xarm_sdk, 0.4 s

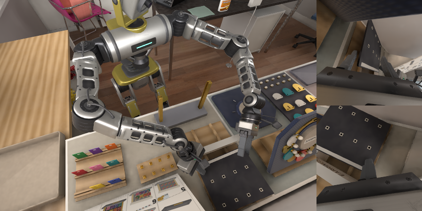R 622 -37 851, 56 26 -78, 41 -91 0, 0. L 654 137 892, 60 -62 -50, -14 -70 70, 70. Base. Camera 633 -225 1491, -49 26 -83, 51 86 -3
right.set_servo_cartesian([621.7, -37.2, 850.9, -179.9, -38.4, 24.4])
right.set_gripper_position(0)
left.set_servo_cartesian([654.5, 137.0, 892.4, 125.6, -30.3, 24.2])
left.set_gripper_position(539)
base.move(0.0, 0.0, 0.0)

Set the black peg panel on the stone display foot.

right.set_servo_cartesian([621.8, -37.1, 850.2, -179.9, -38.3, 24.4])
left.set_servo_cartesian([663.4, 128.6, 885.3, 125.5, -30.3, 24.3])
base.move(-0.1, 0.0, 0.0)
